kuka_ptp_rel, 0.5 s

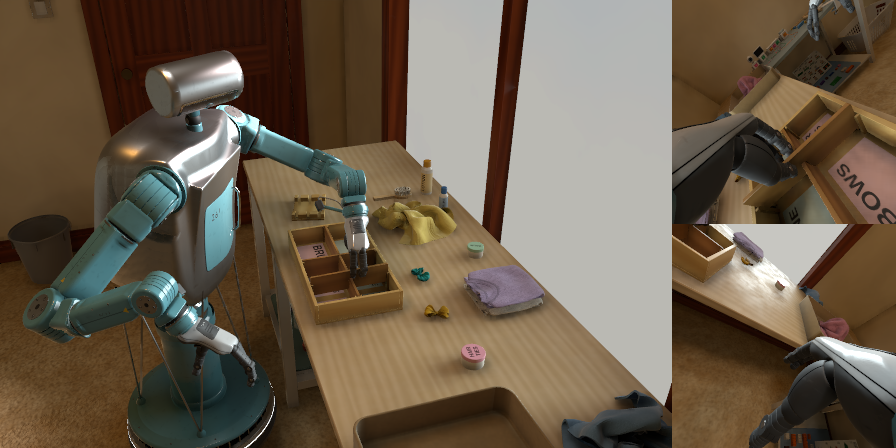R joints -30 37 57 137 64 -77 0, 326 -455 72, 0 0 -100, 100 0 0, 96, tips 15 -12 123, 21 106 124, 4 106 125. L joints 74 15 -64 93 61 -69 0, 527 -54 75, 1 -3 -100, -38 92 -3, 0, tips 14 -39 125, 24 -54 125, 4 -53 125. Torso joints 182. Base. Camera 757 -1301 915, -19 85 -48, 98 20 -3

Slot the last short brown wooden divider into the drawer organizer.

R: PTP_REL {A1 0.18, A2 0.32, A3 -0.17, A4 -0.12, A5 -0.05, A6 -0.08, A7 0.24}
L: PTP_REL {A1 -1.30, A2 -0.14, A3 -0.45, A4 -1.32, A5 -0.51, A6 1.60, A7 -1.15}
L: SET_thumb({thumb_x -2.3, thumb_y 27.2, thumb_z 11.1})
L: SET_index({index_x 2.7, index_y -11.6, index_z 4.1})
L: SET_middle({middle_x -1.1, middle_y -12.8, middle_z 6.3})
